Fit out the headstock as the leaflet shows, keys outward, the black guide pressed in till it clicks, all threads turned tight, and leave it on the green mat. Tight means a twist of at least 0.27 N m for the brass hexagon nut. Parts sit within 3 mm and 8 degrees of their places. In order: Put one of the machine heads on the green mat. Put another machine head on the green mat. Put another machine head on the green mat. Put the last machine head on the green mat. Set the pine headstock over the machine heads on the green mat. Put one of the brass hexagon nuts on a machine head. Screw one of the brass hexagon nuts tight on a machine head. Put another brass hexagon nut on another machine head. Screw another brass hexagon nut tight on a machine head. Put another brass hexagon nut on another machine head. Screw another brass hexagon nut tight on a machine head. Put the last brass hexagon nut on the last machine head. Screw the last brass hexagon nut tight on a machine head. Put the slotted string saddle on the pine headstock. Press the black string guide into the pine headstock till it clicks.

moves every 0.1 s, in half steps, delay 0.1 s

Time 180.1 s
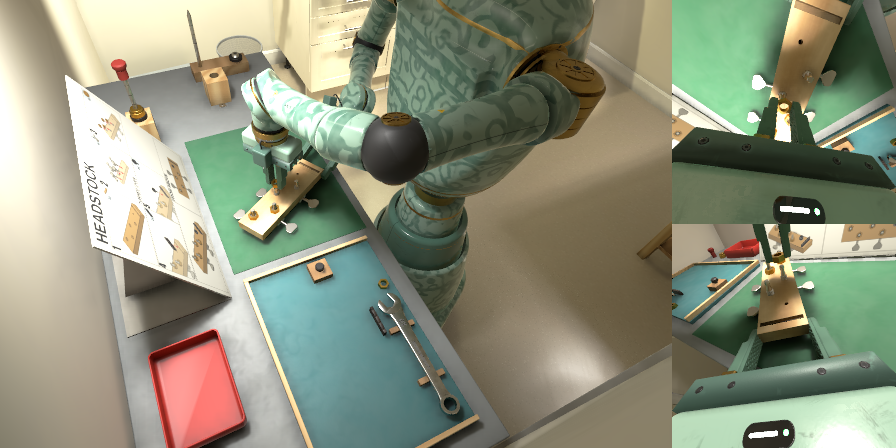C552 R493685432450534420415500553063e531669548 L475673411500600500587500451018e524600360

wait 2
L500502500
L498506501
L496508501
L498510501
L501512502
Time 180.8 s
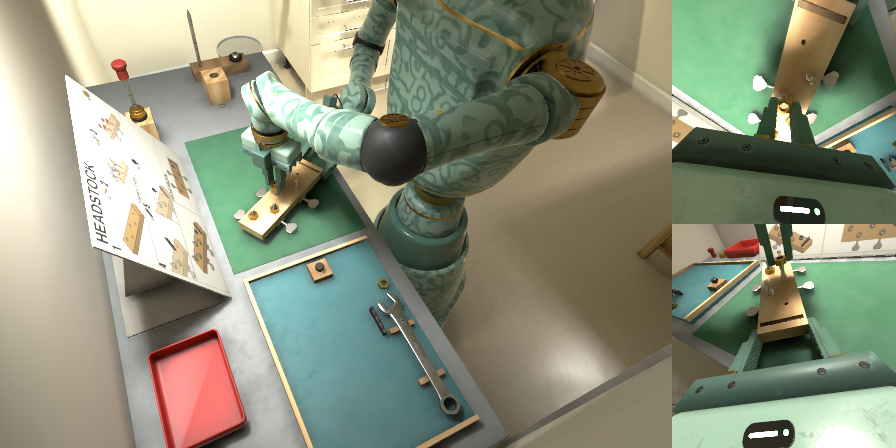C552 R493685432450534420415500553063e531669548 L475674411500600500587500451018e524601361

L502512501
L502510499
L500510500
L500508500
L500506500
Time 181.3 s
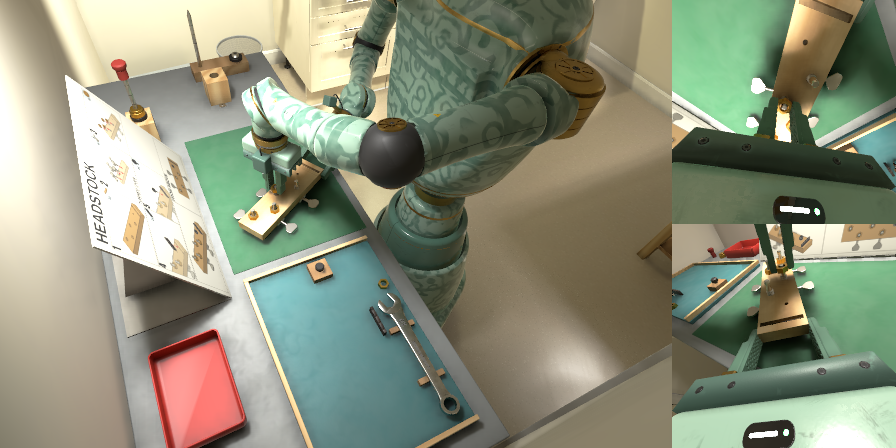C552 R493685432450534420415500553063e531669548 L475677411500600500587500451018e524603361

L500506500
hold
L502504501
L500504500
L500504500
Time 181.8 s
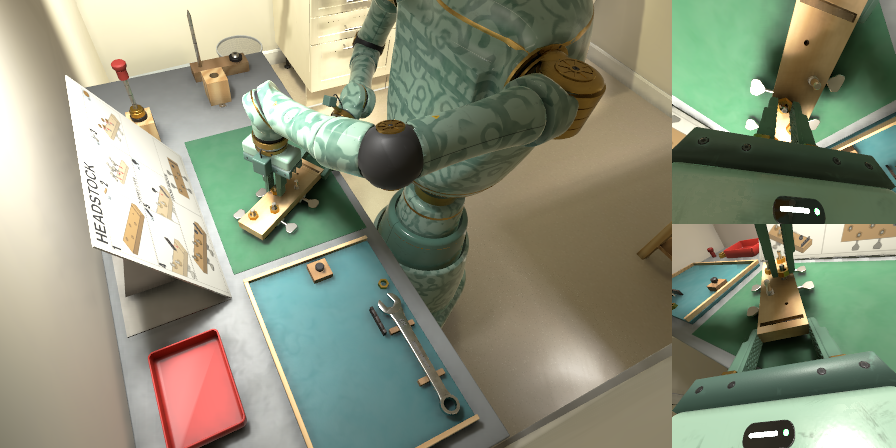C552 R493685432450534420415500553063e531669548 L475679411500600500587500451018e523604361

L500498500
hold
hold
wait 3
L500500500500546500500
L500500500500592500500
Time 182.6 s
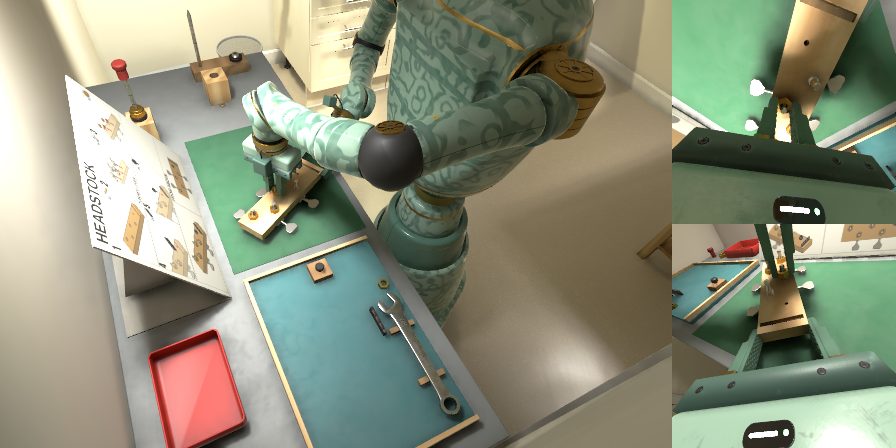C552 R493685432450534420415500553063e531669548 L475679411500600500586500449018e523604361

L500500500500614500500
L500500500500614500500
L500500500500614500500
L500500500500614500500
L500500500500614500500
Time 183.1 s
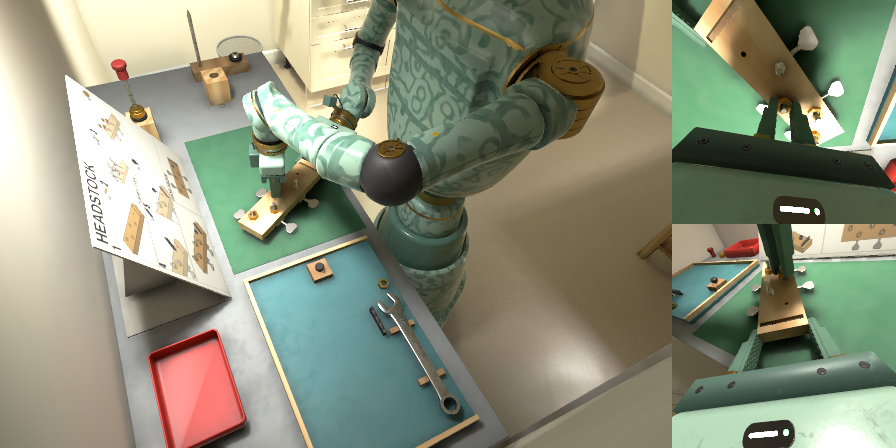C552 R493685432450534420415500553063e531669548 L475679411500600500500500400018e525611360

L500500500500616500500
L500500500500614500500
L500500500500614500500
L500500500500614500500
L500500500500616500500
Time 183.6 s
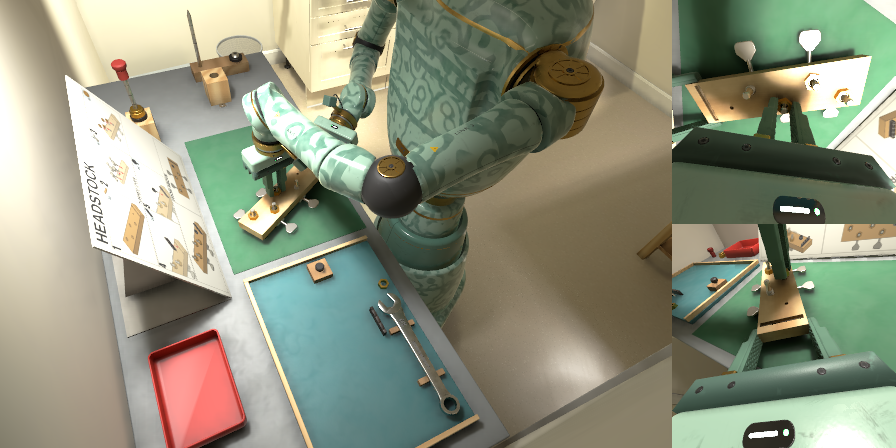C552 R493685432450534420415500553063e531669548 L475679411500600501420500441018e526617360

L500500500500614500500
L500500500500614500500
L500500500500614500500
L500500500500614500500
L500500500500614500500
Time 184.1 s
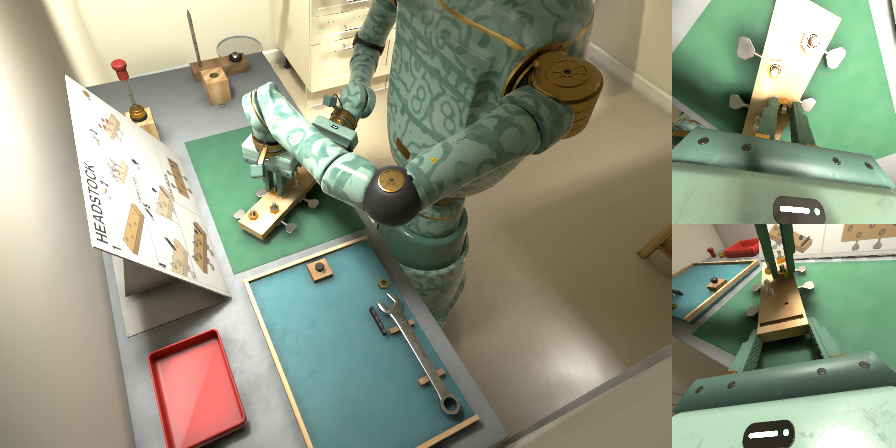C552 R493685432450534420415500553063e531669548 L475679411500600501408500540018e527623361

L500500500500614500500
L500500500500614500500
L501500502500614500500e507530511
L501500502500614500500
L501500502500616500500
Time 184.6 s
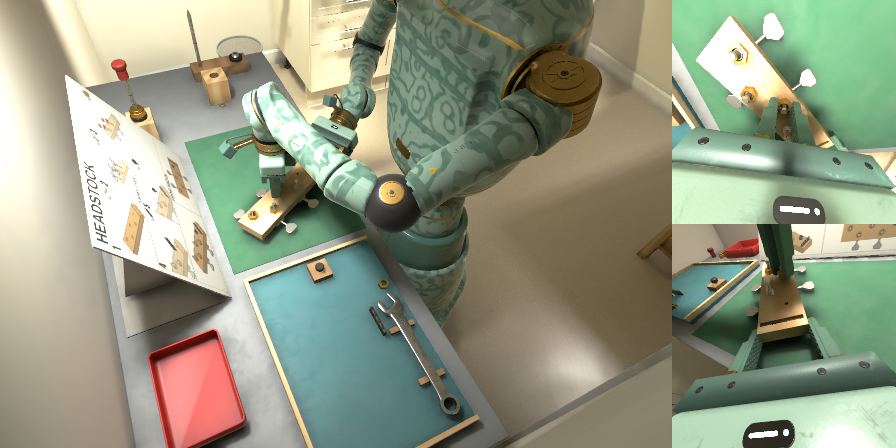C552 R493685432450534420415500553063e531669548 L475679411500600500499500600018e528629362

L501500502500616500500
L501500502502606499500
L501500502502568499500
L501500502500526500500
hold
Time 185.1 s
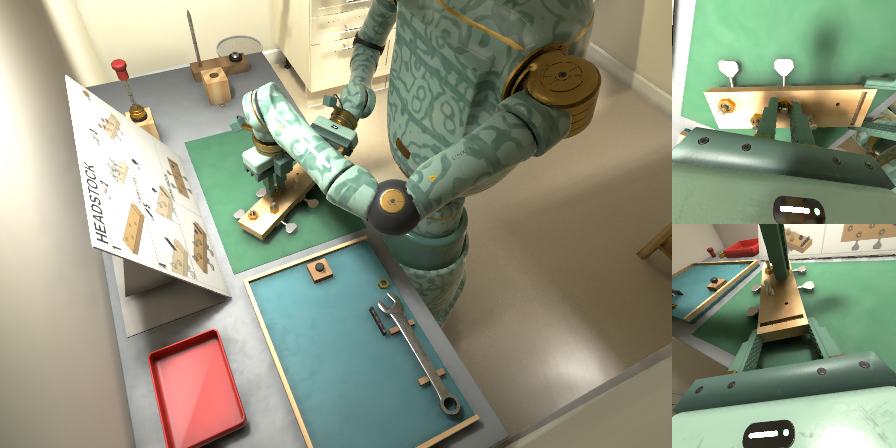C552 R493685432450534420415500553063e531669548 L475679411500600500573500568018e529634364

L501500502500500500500
L501500502500500500510
hold
L500500500500492500500
L500500500502454499500
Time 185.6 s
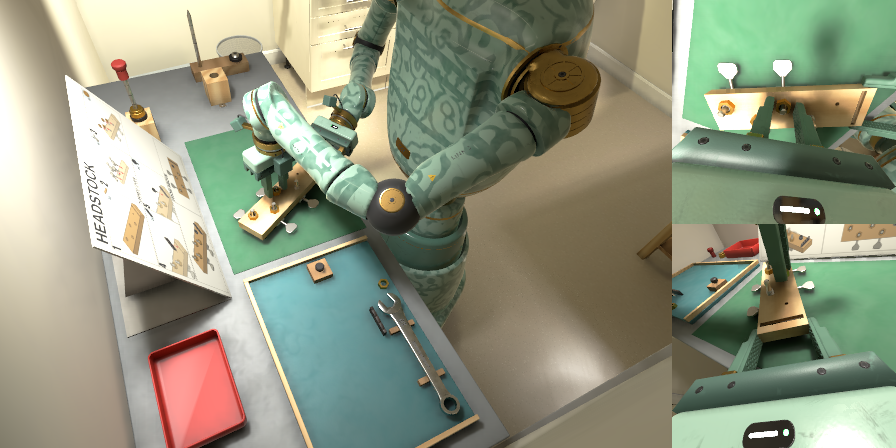C552 R493685432450534420415500553063e531669548 L475679411500600500574500568028e529634365

L500500500500412500500
L500500500500390500500
L502500499500386500500
L501498498500384500500e496484493
L500498500500384500500
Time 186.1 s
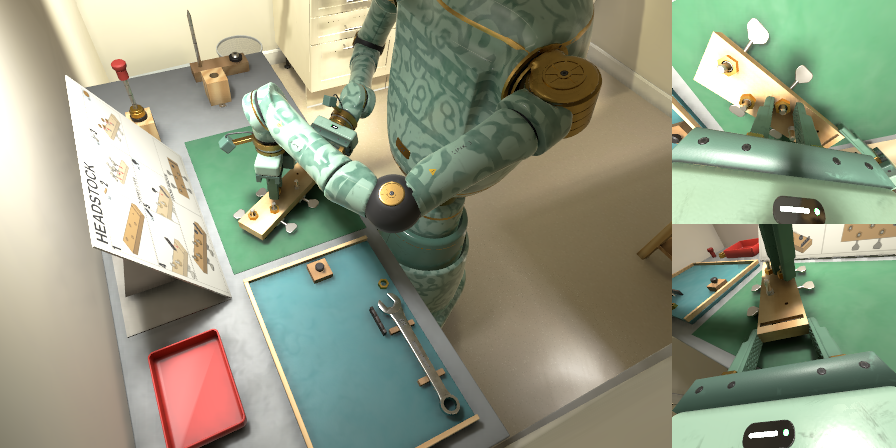C552 R493685432450534420415500553063e531669548 L475680411500600501509499600028e528630363

L500498500500386500500
L500498500498386501500
L500498500498386501500
L502500499500386500500
L502500499500386500500
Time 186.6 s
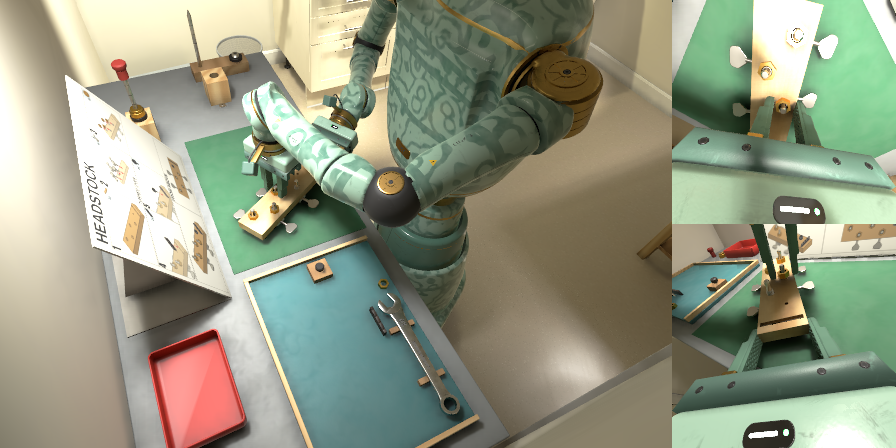C552 R493685432450534420415500553063e531669548 L475679411500600500418500557028e527625361

L500498500500386500500
L500498500500386500500
L500498500500386500500
L502498499500386500500
L502500499500388500500e498482499
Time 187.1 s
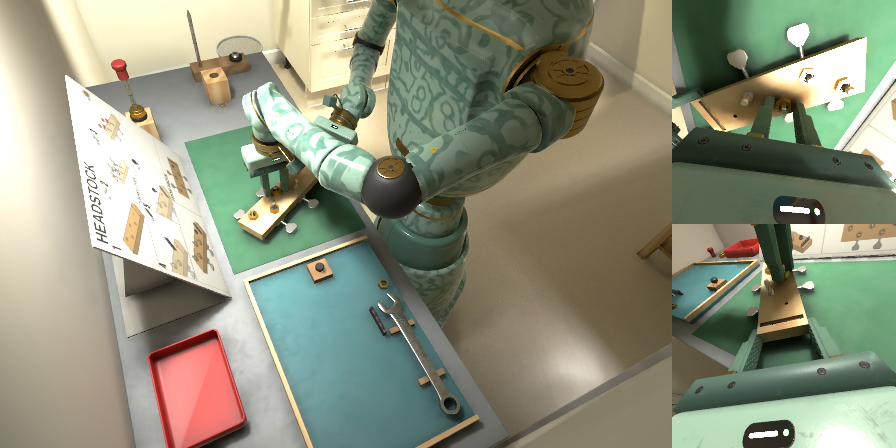C552 R493685432450534420415500553063e531669548 L475679411500600500415500448028e526618360

L500500500500386500500
L500500500500384500500
L500498500500386500500
L502498499500394500500
L500498500500432500500
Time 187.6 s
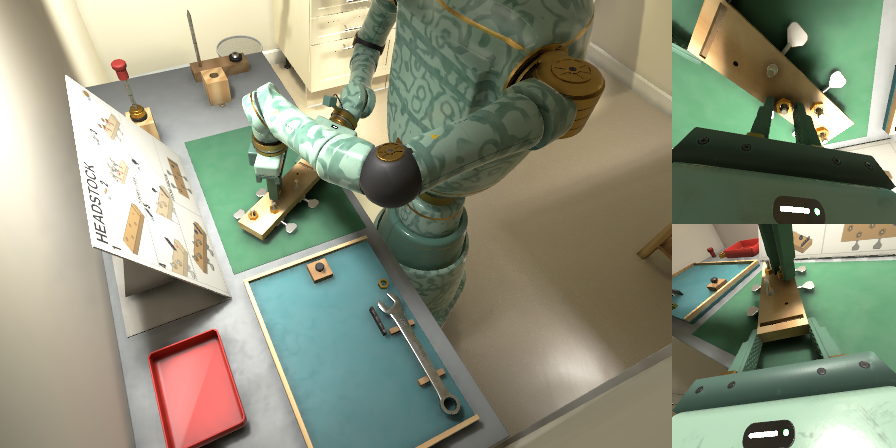C552 R493685432450534420415500553063e531669548 L475680411500600500502500400028e525612360

L500498500500474500472
hold
hold
hold
L502500501500508500500
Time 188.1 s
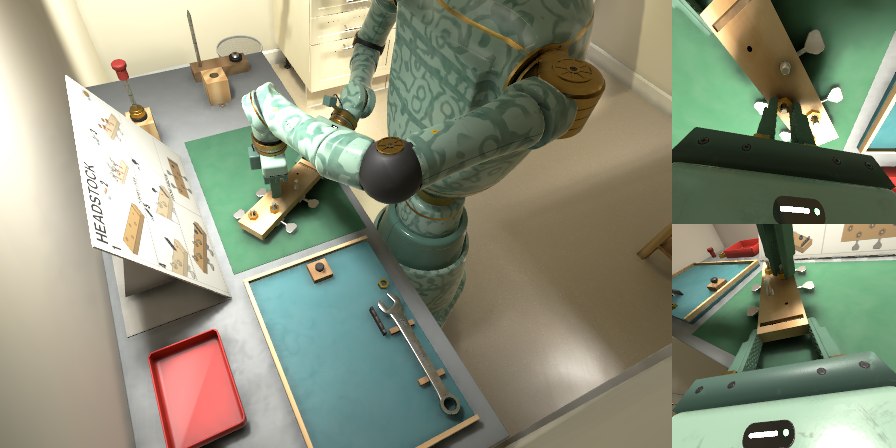C552 R493685432450534420415500553063e531669548 L475679411500600500522500403018e524610360

L502500501500548500500
L502500501500590500500
L500500500502608499500
L500500500502614499500
L500500500500616500500
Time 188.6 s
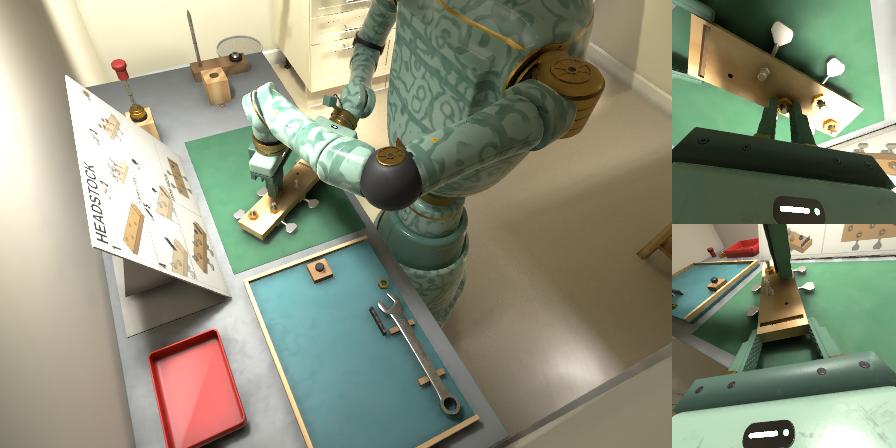C552 R493685432450534420415500553063e531669548 L475679411500600501459501409018e525613360

L500500500500614500500
L500500500500614500500
L500500500500614500500
L500500500500614500500
L500500500500614500500
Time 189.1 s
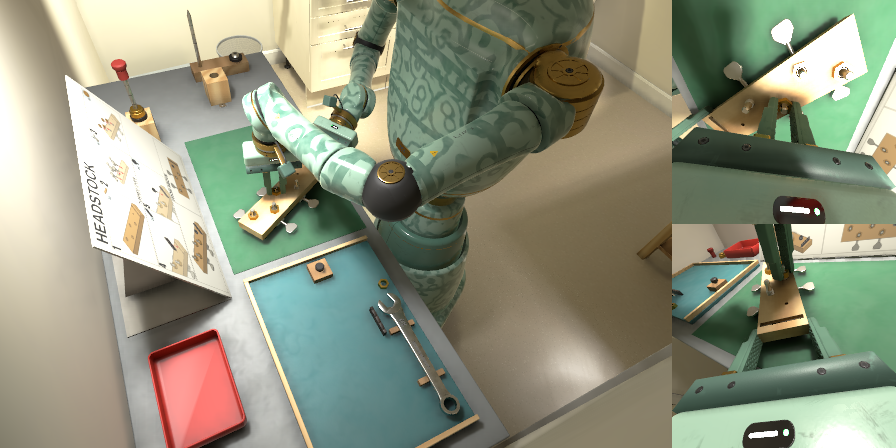C552 R493685432450534420415500553063e531669548 L475680411500600500401500489018e526620360

L500500500500616500500
L500500500500614500500
L500500500500614500500e506530507
L500500500500614500500
L498500501500614500500
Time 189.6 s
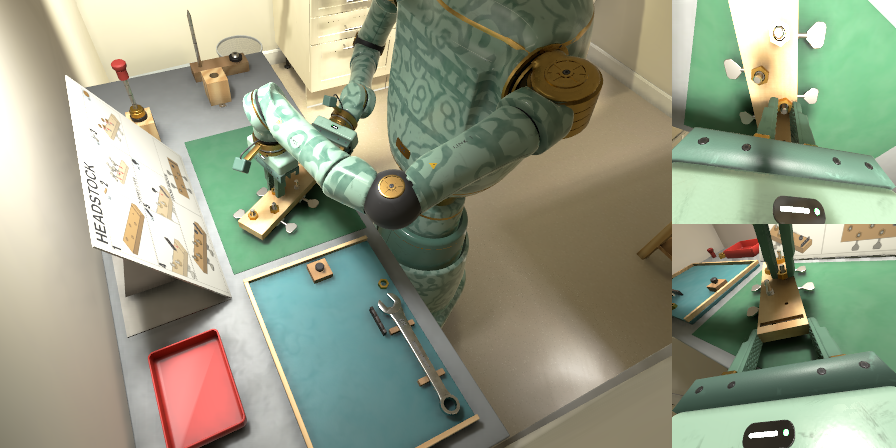C552 R493685432450534420415500553063e531669548 L475680411500600500441500581018e527626361

L498500501500614500500
L498500501502612499500
L498500501502614499500
L498500501500614500500
L499500502501606502500
